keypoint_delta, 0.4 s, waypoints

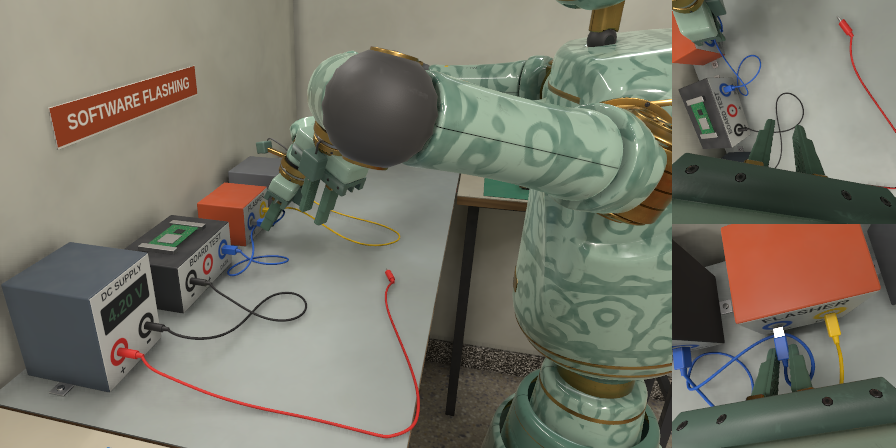R -139 462 1021, -45 89 11, 26 1 96, 14. L -33 327 766, -26 94 24, 67 35 -65, 25. Base. Camera 511, 0 42 91, 100 0 0

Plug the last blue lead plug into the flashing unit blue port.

R492500503502500513495500486 L500500501499500498499501498 B500500500
